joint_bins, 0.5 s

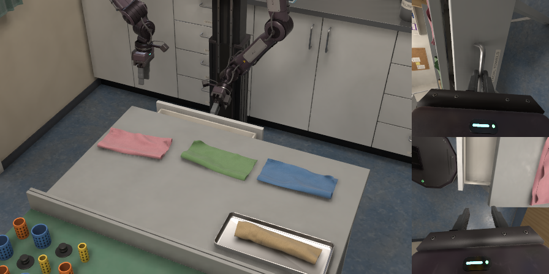R joints 74 46 -111 114 -59 -32 52, 382 -164 942, 18 1 -98, 97 17 17, 51. L joints -1 14 -97 55 73 -22 -35, 288 87 759, 87 0 -49, -49 0 -87, 10. Torso joints 906. Base. Camera 1916 819 2069, -71 -33 -62, -41 91 -1

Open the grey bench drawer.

128 128 128 128 128 128 128 117 120 126 127 125 135 132 127 0 128 128 128 128
